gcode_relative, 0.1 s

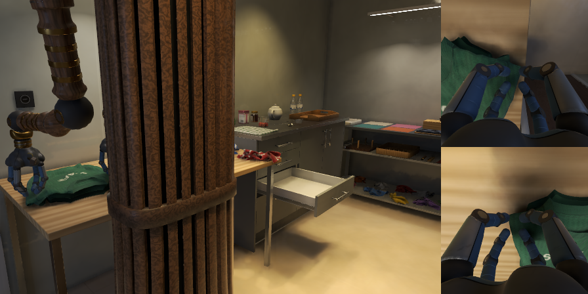R 563 -149 868, 0 0 -100, 70 72 0, 37, tips 0 -28 179, 28 0 179, 0 28 179, -28 0 179. L 579 217 868, -1 0 -100, -71 70 1, 34, tips 0 27 178, 26 0 178, 0 -26 178, -27 0 178. Base. Camera -809 518 1319, 69 -69 -22, -71 -70 0

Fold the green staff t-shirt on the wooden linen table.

T1 G91 G1 X0.1 Y0.0 Z-4.4 A0.0 B0.0 C0.0 S36.6
T2 G91 G1 X-0.4 Y0.2 Z-4.7 A0.0 B0.0 C0.0 S35.0
